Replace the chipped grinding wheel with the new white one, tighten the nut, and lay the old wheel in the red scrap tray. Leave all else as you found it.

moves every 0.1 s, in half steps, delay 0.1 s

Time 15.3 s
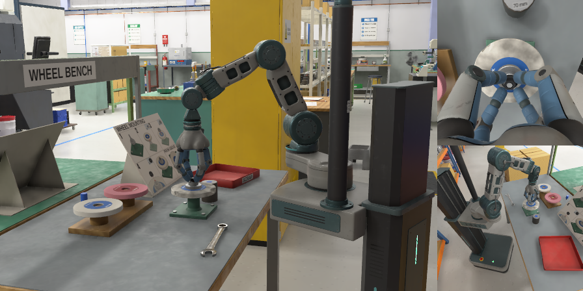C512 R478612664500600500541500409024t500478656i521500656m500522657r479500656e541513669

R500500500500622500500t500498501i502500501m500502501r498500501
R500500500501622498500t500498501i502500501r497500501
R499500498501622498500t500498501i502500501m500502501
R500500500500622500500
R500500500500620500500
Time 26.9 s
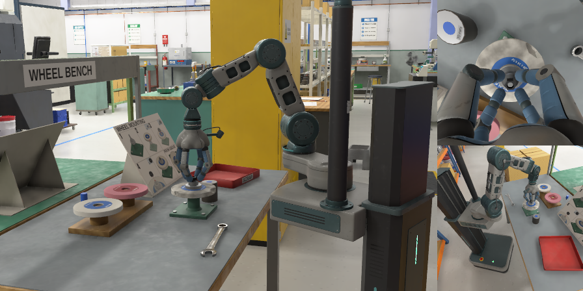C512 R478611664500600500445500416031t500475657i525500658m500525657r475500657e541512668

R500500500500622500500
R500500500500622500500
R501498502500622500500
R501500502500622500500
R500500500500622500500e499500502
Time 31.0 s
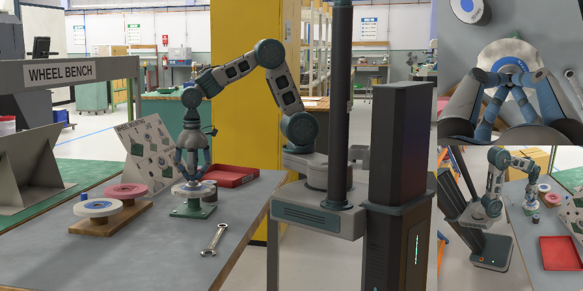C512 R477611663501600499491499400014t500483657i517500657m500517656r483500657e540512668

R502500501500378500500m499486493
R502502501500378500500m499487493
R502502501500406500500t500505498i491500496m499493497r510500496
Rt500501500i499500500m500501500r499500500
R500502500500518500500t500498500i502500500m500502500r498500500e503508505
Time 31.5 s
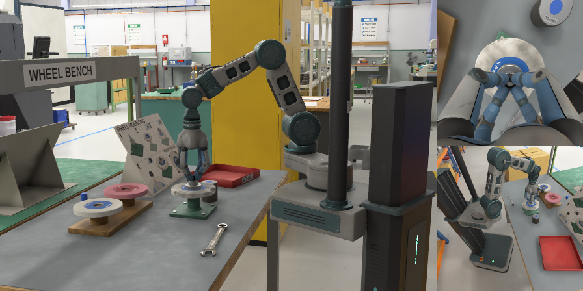C512 R478611664500600499587499451015t500483657i517500657m500517656r483500657e541512669

R500502500500576500500t500496500i504500500m500504500r496500500
R502500501500612500500t500493499i506500499m500506500r494500499
R499500498500622500500t500494500i506500500r494500499
R498500499500622500500m500504501r496500500
R500500500500622500500
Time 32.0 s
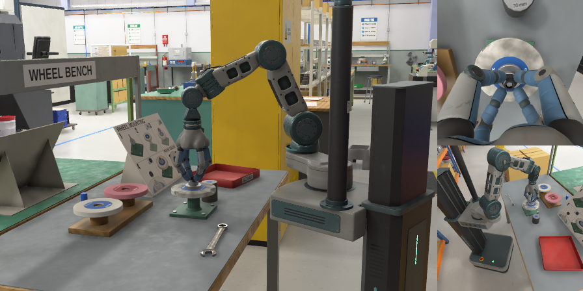C512 R478611663500600499551499414025t500477657i522500657m500522657r477500657e541513669

R500500500501622498500
R500500500501622498500m500501500r501500500
R500500500500622500500r501500500
R500500500500622500500
R499500502500622500500
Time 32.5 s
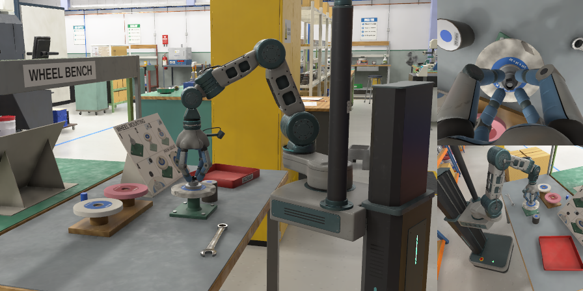C512 R478611663500600500445500416031t500475657i525500657m500525657r475500657e541512668

R499500502500620500500
R502500501500620500500
R502498501500622500500
R500500500500622500500
R500500500498622499500
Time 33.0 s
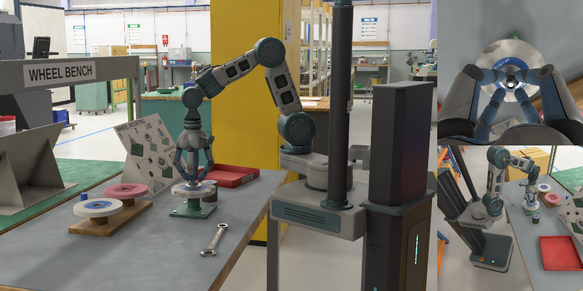C512 R478611664500600500402500522031t500475657i525500657m500525657r475500657e540511667

R500500500500622500500
R500500500500620500500e498500499
R500500500500620500500
R500498500500622500500
R500500500500622500500
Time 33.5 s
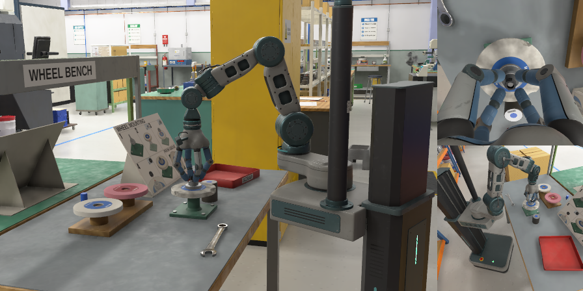C512 R478611663500600500465500594031t500475657i525500658m500525657r475500657e540510666

R498500499500622500500
R500500500500622500500t500510500i495500500m500495500r505500500
R500500500500622500500
R500500500500594500500t500505500i495500500r505500500
R502500501500548500500t500499500i495500500m500495500r505500500
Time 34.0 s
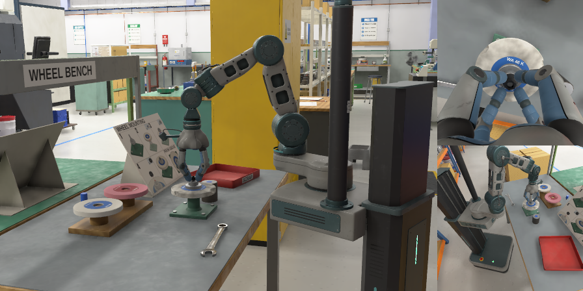C512 R477611663500600499576500565022t500481658i522500658m500522657r478500658e539509664

Ri495500500m500495500r505500500
Rt500501500i499500500m500499500r501500500
R500500500t500506498i494500497m500496498r506500497
R500500500500492500500t500510496i488500493m500490494r511500493
R500500500500450500500t500511494i484500491m500486492r515500491
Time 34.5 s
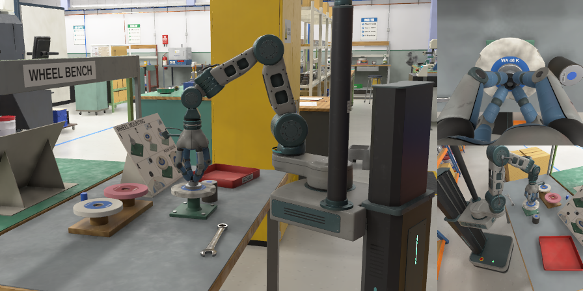C512 R478611664500600499588500548018t500481658i520500658m500518658r481500658e539509664

R499498502500406500500t500508496i488500494m500490495r511500494
R499498502500382500500t500508496i488500494m500490494r512500494e503506513
R499498502500378500500t500509496i486500493m500488494r513500494
R499498502500378500500t500510495i485500492m500486492r515500492
R500498500500378500500t500511494i484500491m500485492r516500491
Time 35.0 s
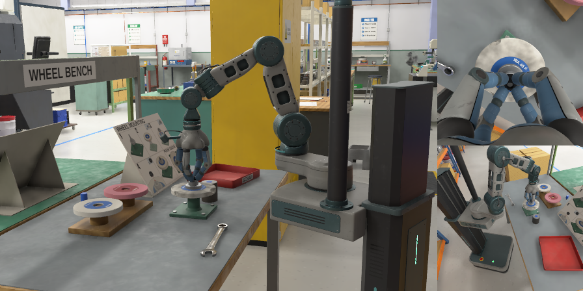C512 R477611664500600500528500596015t500483657i518500657m500517656r483500657e539510665

R500498500500376500500
R499498502498376499500
R500498500498378499500
R500498500499378502500
R502498501499378502500
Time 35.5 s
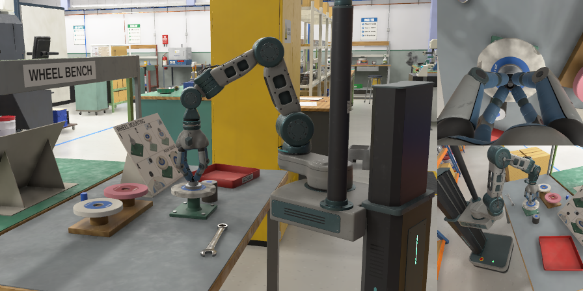C512 R477611664501600499426501568014t500483656i517500657m500516656r483500656e540511667

R502496501500378500500
R500498500500378500500
R500498500500378500500
R502496501500378500500
R502498501500376500500
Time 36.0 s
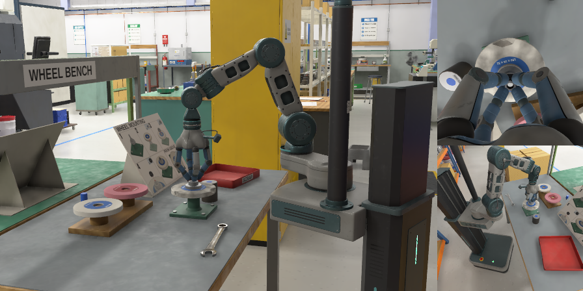C512 R477611664500600499407500464014t500483656i518500657m500517656r483500656e540511668

R502498501500376500500
R502498501500378500500i484501492r515501492
R502498501500378500500
R502498501499378502500
R502498501499378502500
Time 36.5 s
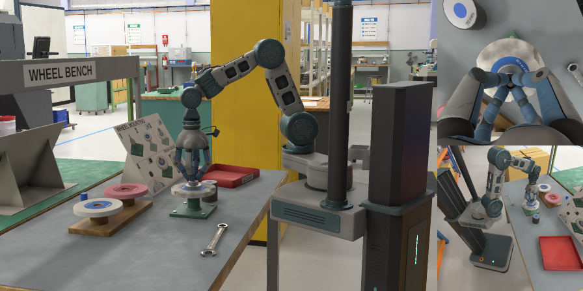C512 R477611664501600499491499400014t500483656i517500657m500517656r483500656e540512668

R500498500500378500500
R500500500502378501500
R500500500499386502500e505508505
R502500501500426500500
Ri484501492r515501492
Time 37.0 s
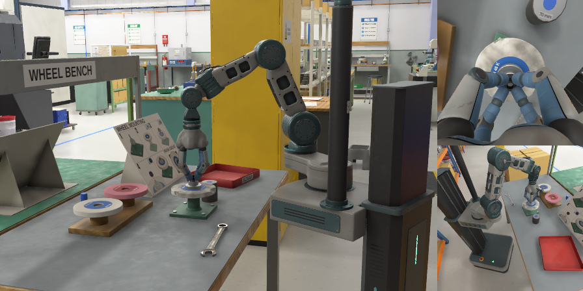C512 R477611664500600499584499446014t500483656i517500657m500517656r483500656e541513669

R499500502500496500500i485501492r515501492
Rt500509496i487501493m500488493r512501494
Rt500507497i490501495m500490495r510501496
Rt500508497i489502495r511502495
Rt500507497i491501496m500491496r509501496
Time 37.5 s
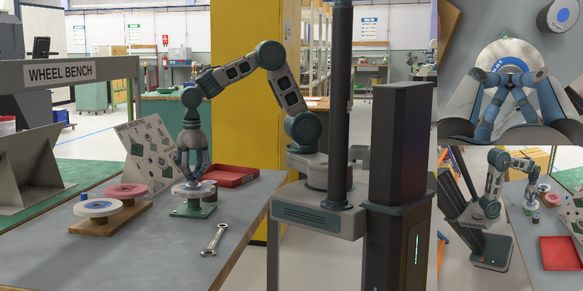C512 R477611664500600499590499457014t500483656i517500657m500517656r483500657e541513669

Rt500502499i497500499m500497499r503500499
Rt500499500i501500500m500501500r499500500
Rt500497500i503500500m500503500r497500500
Rt500495499i505500499m500505499r495500499
Rt500482500i517500500m500516500r484500499
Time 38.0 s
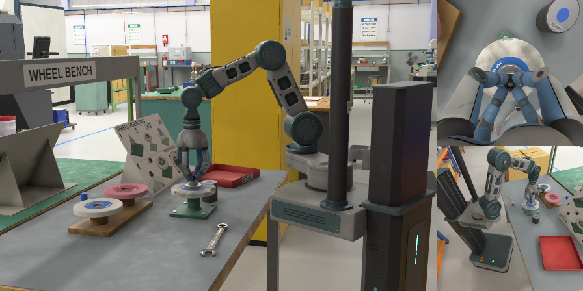C512 R477611664500600499590499457018t500481657i519500657m500519657r481500657e541513669

Rt500472501i525500501m500529501r472500500
Rt500468501i530500501m500535501r466500501
Rt500466501i536500501m500540501r461500501
R501500498t500467501i540500500m500536500r464500500
Rt500462499i542500499m500539499r461500499
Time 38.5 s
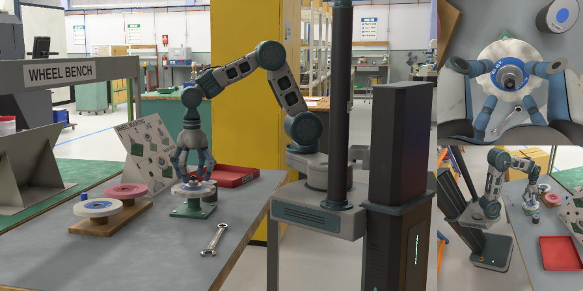C512 R477611664500600499590499457090t500445658i551500658m500554658r446500658e541513669

Rt500474499r472500499
Rm500517499
Rt500495499i506500499
R500502500500504500500
R500514500500516500500
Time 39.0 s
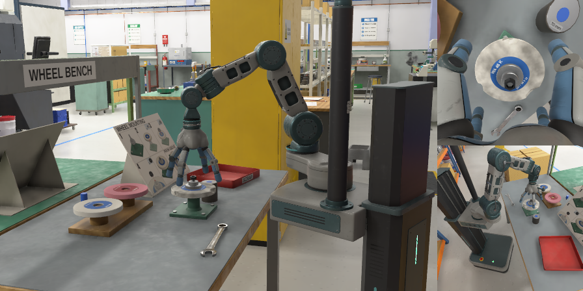C512 R478611664500600499590499457160t500408658i593500657m500593657r407500657e541513669

R500528500500532500500
R500538500502542501500
R500540500502546501500t500508500i493500500m500493500r507500500
R501534498501540502500t500512500i488500500m500488500r512500500
R500526500499532502500t500512500i488500500m500488500r512500500
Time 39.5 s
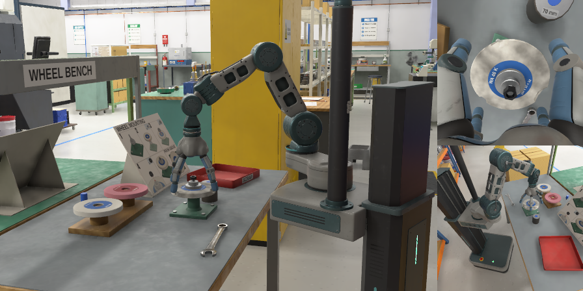C512 R477617664500600500577500436160t500407657i593500657m500593657r406500657e538515669

R500514500t500511500i489500500m500489500r511500500
R502506501500506500500t500499500i497500500r511500500
Rt500513503i480500504m500480504r519500504
Rt500527503i460500503m500460503r539500503
Rt500538501i444500498m500446499r554500499
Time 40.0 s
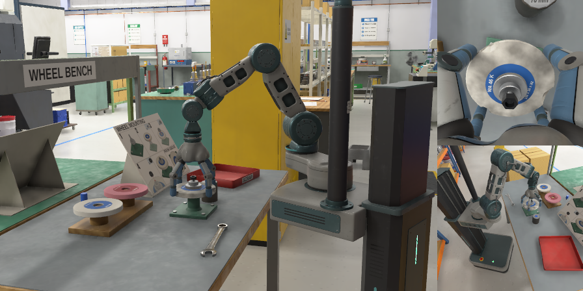C512 R477622664500600500563500423146t500417657i583500657m500582657r418500657e536515668

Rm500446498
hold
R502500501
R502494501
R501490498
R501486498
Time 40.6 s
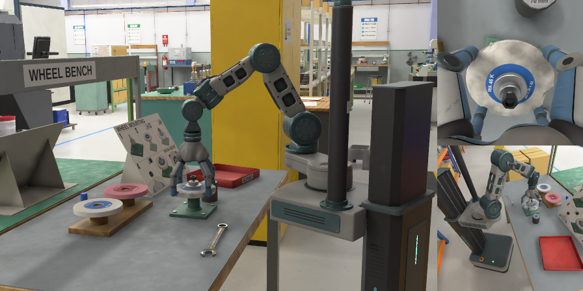C512 R477621664500600500563500423142t500420658i581500658m500581658r419500658e537515668

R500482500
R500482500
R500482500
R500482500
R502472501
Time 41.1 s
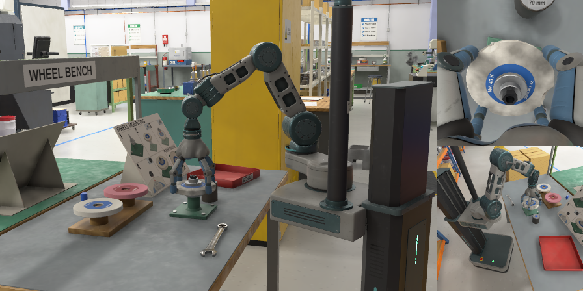C512 R477619664500600500563500423141t500421658i580500658m500581658r420500658e538514668

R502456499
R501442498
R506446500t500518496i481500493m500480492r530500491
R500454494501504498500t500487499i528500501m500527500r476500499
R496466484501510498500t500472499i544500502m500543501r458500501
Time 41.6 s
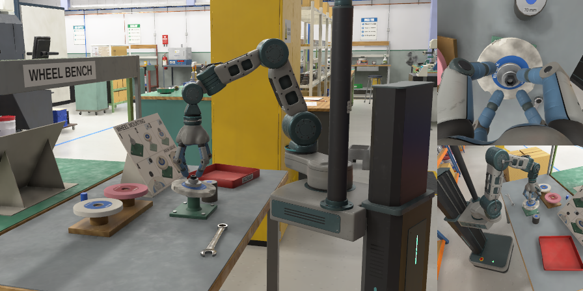C512 R477606663499600500563501423052t500457657i527500655m500528655r472500655e543512669

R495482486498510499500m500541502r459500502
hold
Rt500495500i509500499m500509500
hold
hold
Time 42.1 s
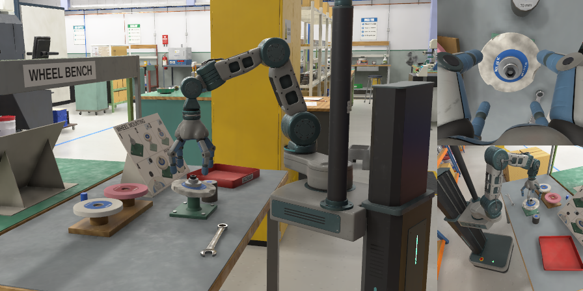C512 R477603661499600500559500419125t500428657i571500657m500572657r429500657e544511668

R501508502501516504500t500492500i509500500m500509500r491500500 B500500500
R505516504500534508500t500480500i521500500m500520500r479500500
R509522505499552510500t500483501i520500500m500520500
R509528507498562514500t500488500r486500500
R509530507498562514500r495500500
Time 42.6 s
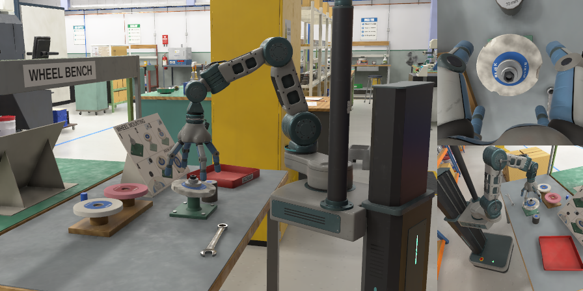C512 R478607662494600501534503406160t500409658i591500658m500591658r409500657e546510668

R509530507496556514500
R505528504495540509500
R501528502496524505500
R498528501499510504500
R496530501t500506500i494500500m500494500r506500500
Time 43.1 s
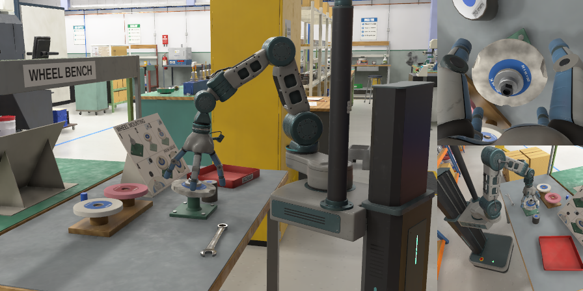C512 R479615663486599502496502400160t500407658i593500657m500594658r407500657e548510669

R496528501t500512500i488500500m500488500r512500500
R496526501i488500500r512500500
R498516499t500510499i489500499m500490499r511500499
R500504500500500500500t500502500i497500500m500494500r507500500
Rt500511503i482500504m500483504r518500504
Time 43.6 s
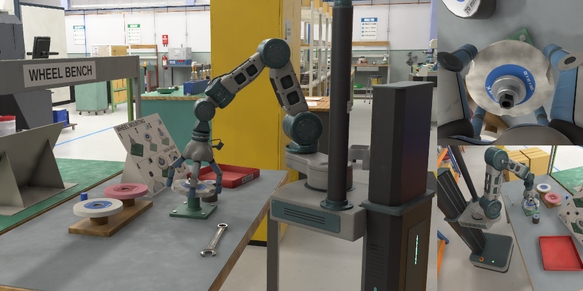C512 R478621664485599502496502400146t500418657i583500657m500583657r417500657e544512668

Rt500524503i462500503m500462503r538500503
Rt500536501i445500498m500446499r554500498
Rt500535501r554500498
hold
R500500500499500498500m500447498
R498500499498500491500
R498498499499500487500
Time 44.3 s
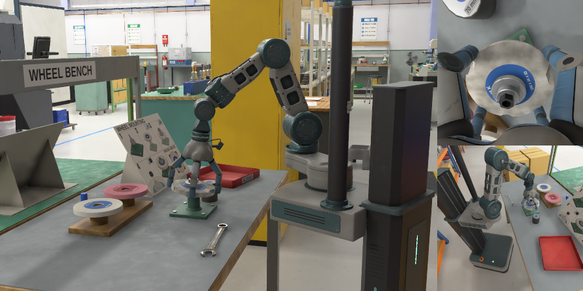C512 R478620664486599502497501400142t500420658i581500658m500581658r419500658e544512668

R498496499499500487500
R498494501497502487500
R498492501497502487500
R498490501499500489500
R500488500
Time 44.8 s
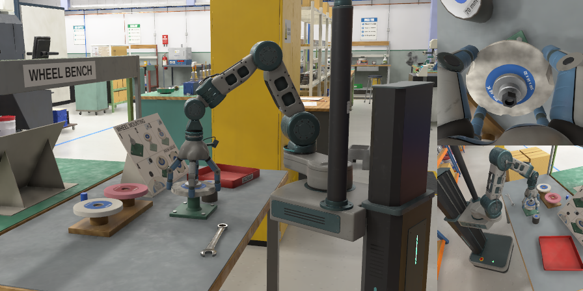C512 R478620664498600500496500400142t500420658i581500658m500581658r419500658e538514668

R500488500
hold
hold
R500488500500482500500
R500492500500460500500
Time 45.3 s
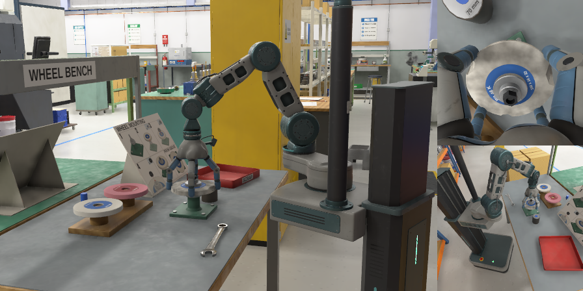C512 R477620664500600500497500400142t500420658i581500658m500581658r419500658e537514668

R500496500500436500500
R500496500500422500500
R502496501500412500500
R502494501500408500500
R502494501500410500500
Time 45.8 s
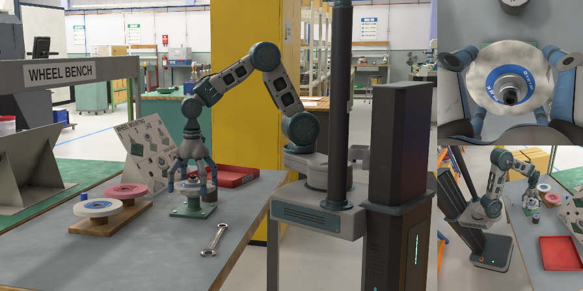C512 R477619664500600500553500415142t500420658i581500658m500581658r419500658e537514668

R500494500500416500500
R502496501500430500500
R502494501500448500500
R502494501500472500500
hold
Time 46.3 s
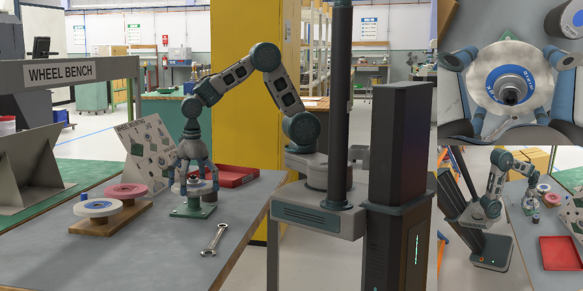C512 R477619664500600500595500469142t500420658i581500658m500581658r419500658e537514668

hold
R500490500
R500486500
R502482501
R502480501
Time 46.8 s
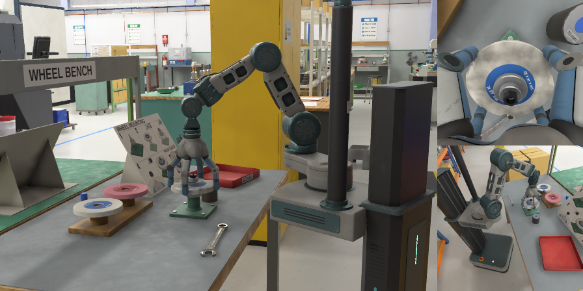C512 R477618664500600500596500472142t500420658i581500658m500581658r419500658e538514669

R501468498
R501452498
R501440498
R499436498500502500500
R497448487500512500500
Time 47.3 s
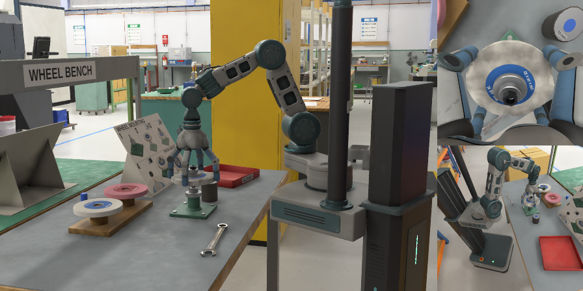C512 R477610664500600500596500472142t500420658i581500658m500581658r419500658e542512669

R493464473500524500500
R489482456500542500500
R485496440500556500500
R482504422500572500500
R479508411500582500500
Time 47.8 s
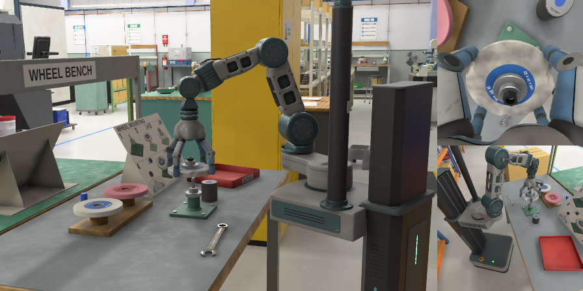C512 R475603655500600500584500446142t500420658i581500658m500581658r419500658e541511665

R476508404500588500500e459514460
R475508404500592500500
R476508404500594500500
R476510404498592501500
R479518411498590501500
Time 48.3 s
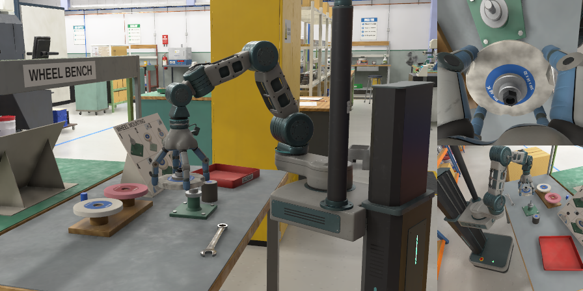C512 R469606631500600501518501402142t500420658i581500658m500581658r419500658e531514654

R483530427500588500500
R488550447500582500500
R493566465499574502500
R498576485498566501500
R501576498498558501500
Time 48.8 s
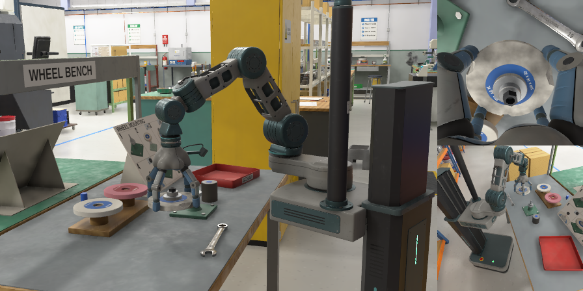C512 R464618613500600501444501417142t500420658i581500658m500581658r419500658e520519642

R501566502500544500500
R501550502500532500500
R501534502499520502500
R501526502
R501520502
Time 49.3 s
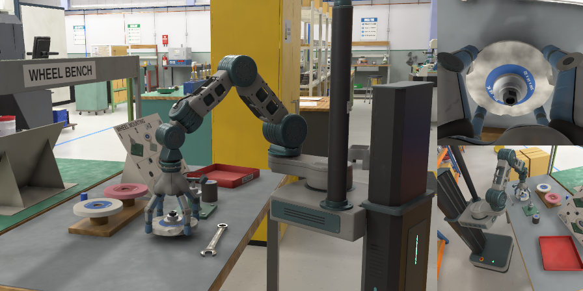C512 R464635612500600500417500444142t500420658i581500658m500581658r419500658e513524638

R502522501500500500500t500526502i459500501m500460501r541500501
Rt500509501i486500502m500486502r514500502
Rt500499500i501500500m500501500r499500500
Rt500497500i503500500m500503500r497500500
Rt500495500i505500500m500505500r495500500
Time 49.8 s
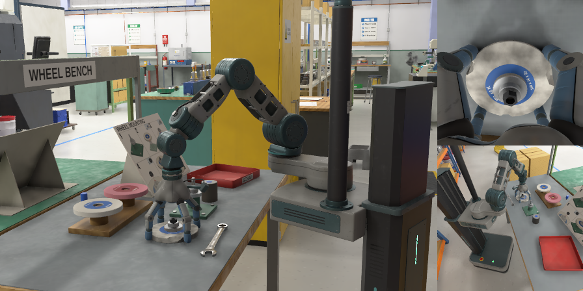C512 R464640613500600501417500445145t500419657i582500658m500582658r418500658e512526637

Rt500488500i511500500m500510500r489500500
hold
Rt500494500i506500500r494500500
hold
R500486500
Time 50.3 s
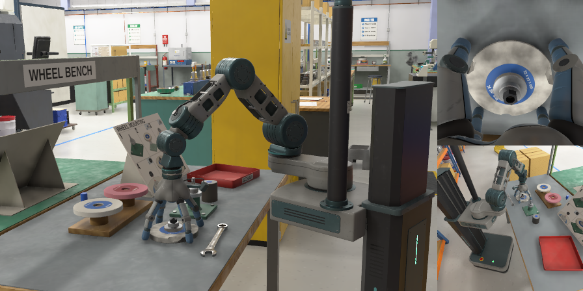C512 R464639613500600500417500444160t500406657i594500658m500593658r406500657e512526637

R500462500
R498432501498502499500
R498404501498504499500
R486392506499516504500
R470400510499536510500
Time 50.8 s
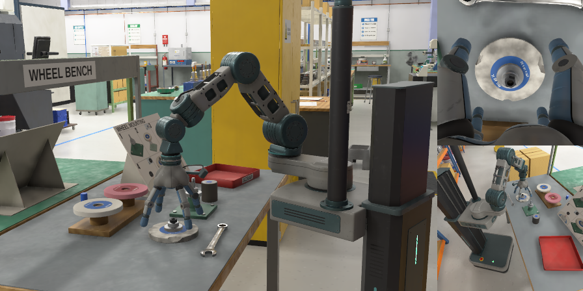C512 R464626613500600499416499446160t500406658i593500658m500594658r406500658e517521641

R448420515496562515500
R428444522492584521500
R416466527487598523500e493504509
R412482528482604526500e487514509
R411490530476604529500e483514508
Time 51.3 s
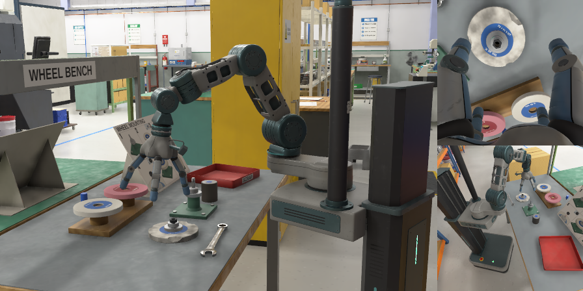C512 R449608617484599499401484503160t500406658i593500658m500594658r406500658e521517644

R410492527469602529500e482508505
R410494527465600530500e480510505
R412494528461598529500
R420494528460588526500
R430494522461574522500
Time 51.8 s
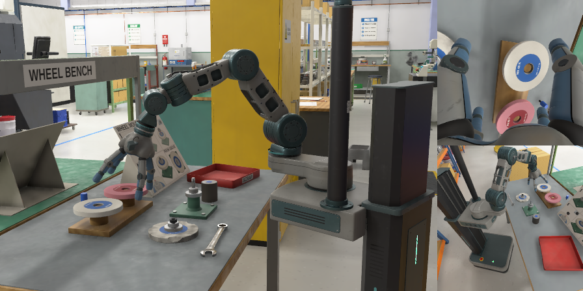C512 R425605625460591499451479584160t500406658i593500658m500594658r406500658e515520645

R444496516468556520500
R462498510475538514500
R478498506485522508500
R491500504495510505500
R498500499
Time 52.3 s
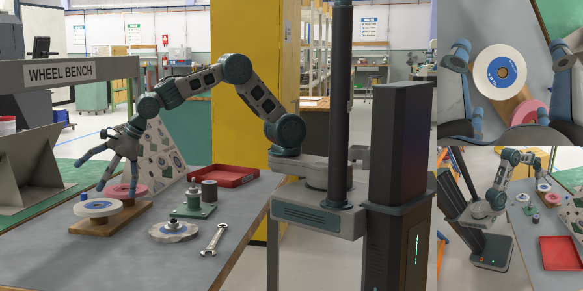C512 R412604629447585498496499600160t500406658i593500658m500594658r406500658e511523646

hold
hold
hold
Ri505500498r495500498
Ri515500492r485500492
Ri521500488r481500490
